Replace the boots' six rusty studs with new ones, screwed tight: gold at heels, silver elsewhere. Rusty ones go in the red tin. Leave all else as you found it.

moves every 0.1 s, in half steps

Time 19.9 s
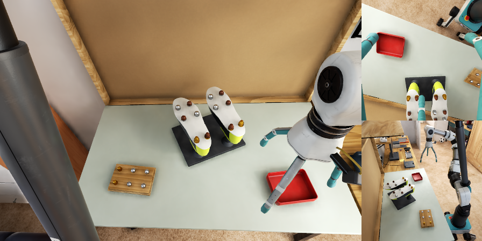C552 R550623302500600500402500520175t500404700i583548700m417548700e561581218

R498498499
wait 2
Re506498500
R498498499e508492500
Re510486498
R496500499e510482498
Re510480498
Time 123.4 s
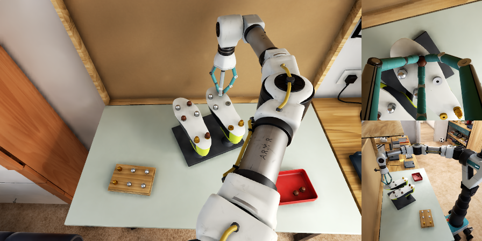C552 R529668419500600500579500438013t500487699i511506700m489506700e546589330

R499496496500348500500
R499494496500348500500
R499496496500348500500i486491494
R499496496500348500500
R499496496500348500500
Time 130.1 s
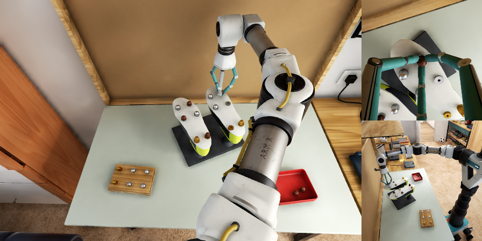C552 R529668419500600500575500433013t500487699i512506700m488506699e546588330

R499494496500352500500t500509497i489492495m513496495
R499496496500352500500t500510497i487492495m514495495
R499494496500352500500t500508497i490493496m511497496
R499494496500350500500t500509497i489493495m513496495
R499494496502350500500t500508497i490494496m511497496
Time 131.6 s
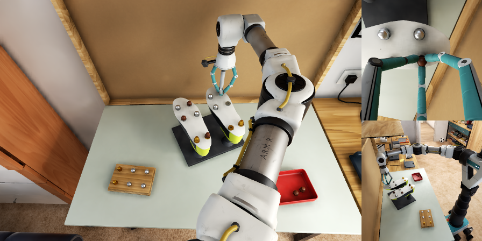C552 R529667419500600500524500597013t500487699i512506700m489507699e546588330

R499496496500510500500t500502499i497498499m503499499
R499496496500522500500t500499500i501500500m499500500
R497494497500540500500t500499500i501501500m499501500
R497496497500572498500t500498500i501501500m498501500
R497496497500604498500t500498500i501502500m498501500
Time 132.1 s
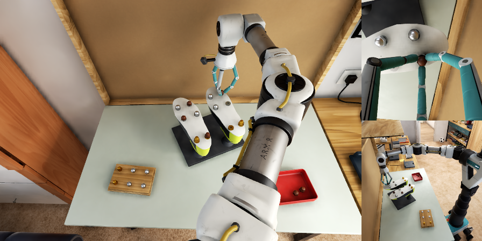C552 R529667419500600500548500588018t500485700i514507700m487508699e546588330

R497496497500628500500t500495500i503503500m496502500
R499496496502638500500t500496500
R499496496502644500500i502501499
R499496496500644500500e494498501
R497498497500644500500
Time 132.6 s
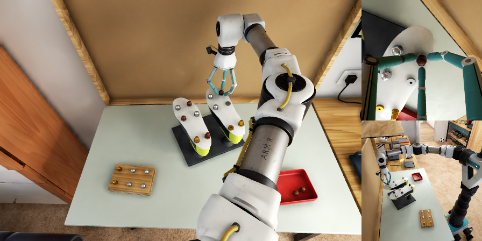C552 R529667419500600500599500514025t500481700i517509699m484510700e546588330

R497496497500644500500
R497496497500644500500
R499496496500646500500
R499498496500646500500
R499498496500646500500
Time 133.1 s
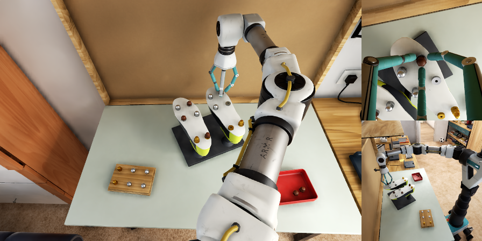C552 R529667419500600500567500426026t500481700i517509699m484510700e546588330

R499498496500644500500
R497496497500644500500
R497496497500644500500
R497496497500646500500
R497496497500646500500
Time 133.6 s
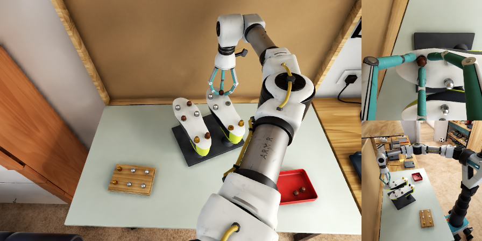C552 R529667419500600500476500403026t500481700i517509699m484510700e546588330

R499496496500646500500
R499496496500644500500
R499496496500640500500t500503500i498499500m502498500e492498508
R497496497500616500500t500505500i496498500m504497500
R497496497500588500500t500505500
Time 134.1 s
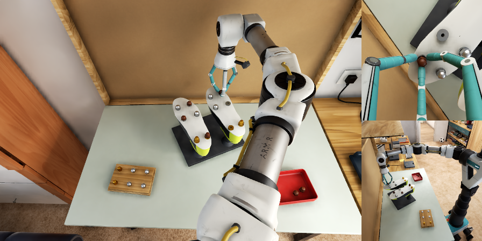C552 R529667419500600500409500459019t500484700i515508699m486508700e546587330

R497496497500556500500t500505500i496498500m505498500
R499496496500532500500t500505500i496498500m505498500
R499496496500510500500t500501500i496498500m501500500
R499498496500486500500t500503499i496498499m504497498
R499498496500444500500t500507497i491495496m509493496
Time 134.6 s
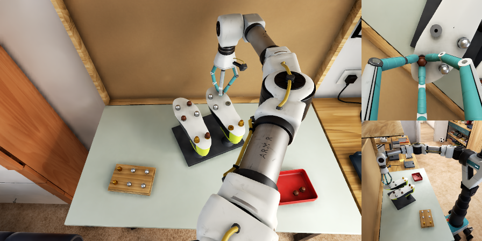C552 R529667419500600500404500472015t500487700i512507700m488507700e546587330

R499498496500402500500t500511496i488494495m513491494
R497496497500372500500t500508497i491495496m511494496
R497496497500356500500i492494497
R497496497500352500500i493493497m512495496
R497496495502350500500
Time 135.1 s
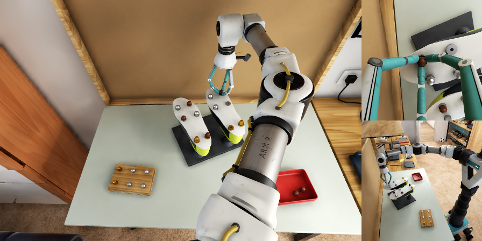C552 R529667419500600500458499409013t500488699i511507699m488506700e546588330

R499496494502350500500
R499496494502348500500
R499496496500348500500
R499496496500348500500
R499496496500348500500
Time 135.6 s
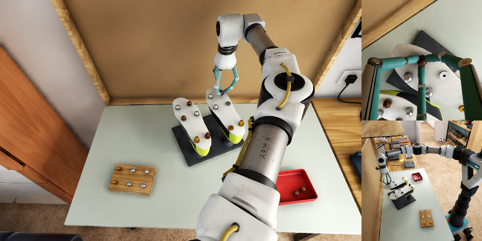C552 R529667419500600500556500417013t500487699i512506699m488506699e546588330

R499496496502350500500
R499496496502350500500
R499496496502350500500
R499496496500348500500
R499496496500348500500
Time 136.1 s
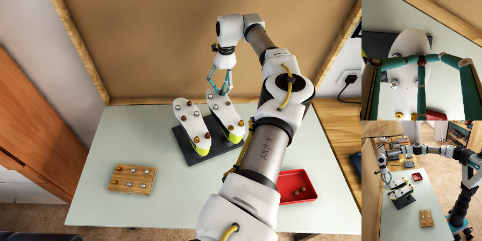C552 R529667419500600500600500503013t500487699i512506699m489506699e546588330

R499496496500348500500e491496504
R499494496500356500500m510496496
R499492496500394500500
R499490496500438500500
Rt500509497i488495495m510494496
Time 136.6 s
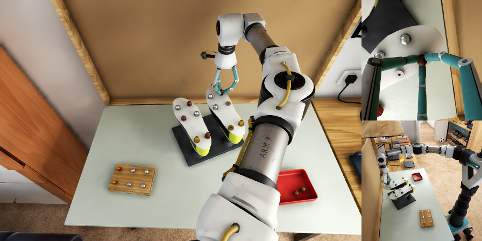C552 R529666419500600500570500571013t500487699i513505699m490507699e546587330

R497492497t500507498i489496496m508494497
hold
Rm508493497
hold
hold
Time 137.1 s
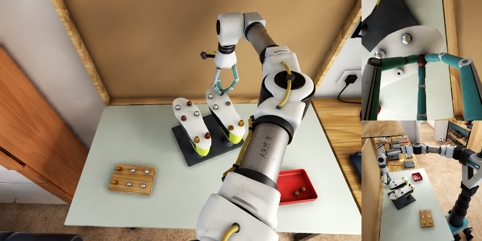C552 R529666419500600500569501572013t500487699i512506699m489507699e546587330

hold
R499488496
R500480492502502500500t500506498i492496497m508495497
R511470479502512500500m507495497
R523464459500524500500t500505499i493497498
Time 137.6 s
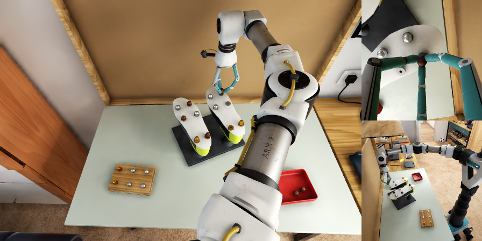C552 R530664417500600500571500570013t500487699i512506699m489507699e547586329

R544470429500542500500
R558478405500558500500m506496498
R572488385500568500500
R577492375500574500500
R578496371498578500500
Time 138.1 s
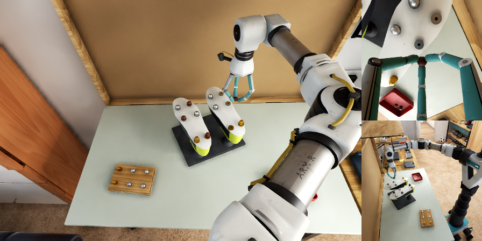C552 R542661399500600501593499537014t500487700i512507699m489507700e566584314

R578498369498580500500
R578500371498580500500i494497498
R578502371498580500500
R577512373498578500500t500504499
R576524375498578500500
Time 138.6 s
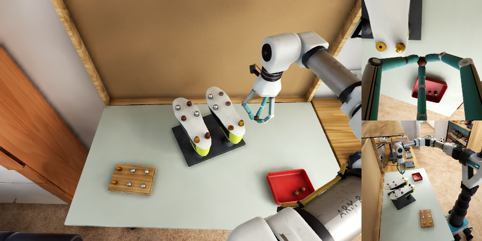C552 R558662374500600500599500484014t500487700i512507699m489507700e583585291

R574538378498578500500
R574546378500580500500
R573552380500580500500
R573554380500580500500e529504381
R573556380498578500500
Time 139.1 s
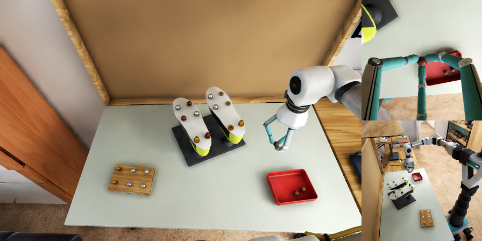C552 R573672351500600500576500436014t500487700i512507699m489507700e592586266

R573554382498578500500e516504386
R572554385498576500500e510502392
R565550392500572500500
R551542410500558500500
R537530435500542500500
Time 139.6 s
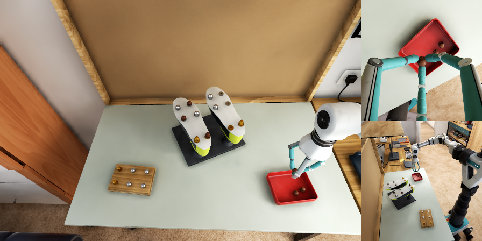C552 R586682330500600500538500408014t500487700i512507699m489507700e594586245

R521516462500526500500
hold
R502500491
hold
hold
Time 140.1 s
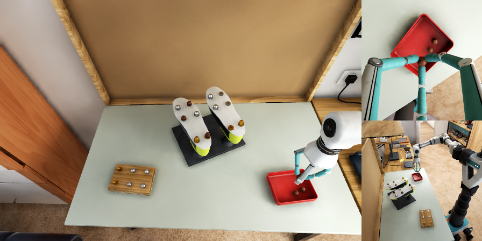C552 R588684327500600500530500405014t500487700i512507699m489507700e594586241

hold
hold
hold
R498498500
R497498503
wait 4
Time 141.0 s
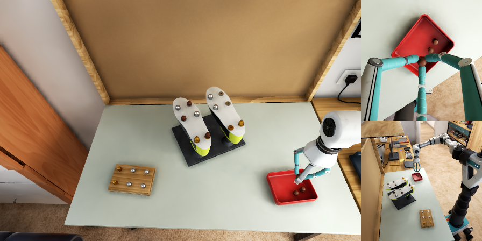C552 R588684327500600500531500405014t500487700i512507699m489507700e594586241

R492510500500520500500
R484524504500544500500
R473546507500580500500e503508526
R466564511500604500500e500510541
R468580510500600500500e502512547
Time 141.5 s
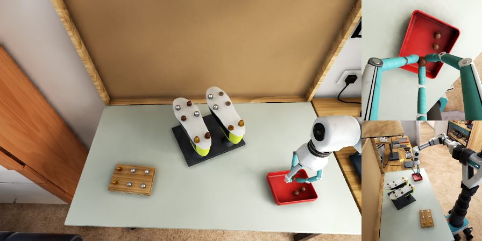C552 R585691329500600500490500401014t500487700i512507699m489507700e594586245

R473588507500580500500t500506498i493497497m506495497
R484584502500548500500i492496497m507494497
R492574500502524500500
R495554497
R498534499t500505498i494497498m506496498
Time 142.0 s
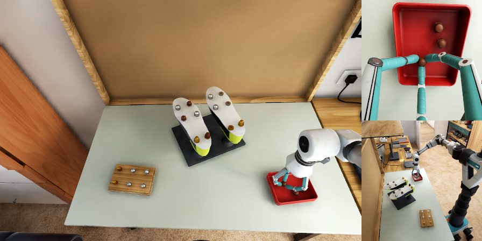C552 R582707330500600500463500407014t500487700i512507699m488506699e594587253

R498518499t500502499i498499499m502499499
R498506499t500499500i501500500m499500500
Rt500499500i501501500m499501500
Rt500498500i502501500m498501500
Rt500497500i502501500m498501500
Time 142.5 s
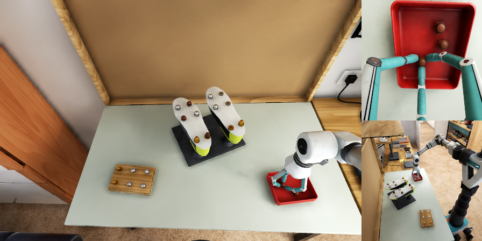C552 R582708330500600500463500407018t500485699i514508699m486508700e593587254

Rt500496500i503502500m497502500
Rt500496500i502501500
hold
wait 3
R499488496
R498476499i501501500
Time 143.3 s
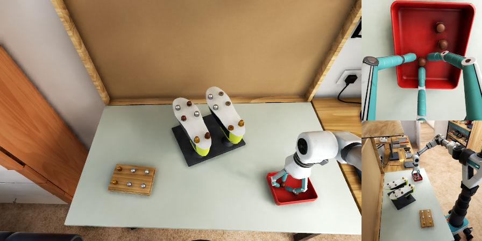C552 R582708330500600500463500407025t500481699i516509699m484509700e593587254

R488454501500504500500
R475434508500508500500
R453418518500516500500
R431406530500522500500e501502506
R413400539500528500500e498506523
